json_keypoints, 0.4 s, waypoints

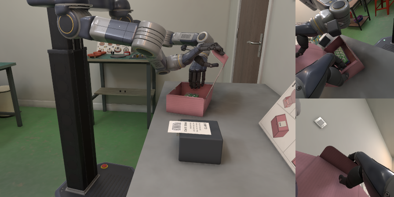R 586 -3 1010, 93 -11 -34, 34 -4 94, 36, tips 16 26 123, 21 77 125, 4 77 125, -13 79 121, -28 97 106. L 484 122 862, 0 0 -100, 17 99 0, 4, tips 16 -40 122, 21 -59 125, 4 -59 123, -12 -57 122, -28 -57 109. Base. Camera 587 -973 1158, -28 91 -32, 96 29 -1
{"right": {"points": [473.4, 10.1, 1050.2, 576.2, -1.9, 983.4, 595.0, -4.0, 1035.8], "thumb": [15.8, 26.5, 122.9], "index": [20.9, 77.1, 125.0], "middle": [4.3, 77.3, 124.5], "ring": [-12.6, 78.8, 121.4], "little": [-27.6, 96.8, 106.2]}, "left": {"points": [483.3, 122.9, 982.3, 485.7, 134.1, 862.2, 481.7, 110.5, 862.3], "thumb": [15.8, -39.8, 122.1], "index": [20.8, -58.7, 124.7], "middle": [4.2, -58.6, 123.4], "ring": [-12.1, -57.5, 121.7], "little": [-27.9, -57.3, 109.2]}, "base": [0.0, 0.0, 0.000]}

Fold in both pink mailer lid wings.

{"right": {"points": [474.9, 10.7, 1050.2, 580.9, -1.7, 992.8, 592.6, -3.0, 1024.9], "thumb": [15.9, 38.3, 120.3], "index": [20.8, 63.8, 123.5], "middle": [4.3, 68.4, 123.6], "ring": [-12.6, 76.1, 121.4], "little": [-27.6, 87.5, 109.2]}, "left": {"points": [484.5, 123.4, 981.6, 486.4, 132.6, 861.5, 483.0, 112.9, 861.6], "thumb": [17.8, -61.7, 112.1], "index": [20.1, -44.1, 118.9], "middle": [4.4, -54.3, 121.7], "ring": [-12.3, -54.5, 119.9], "little": [-27.7, -57.0, 109.2]}, "base": [0.0, -0.2, -0.001]}
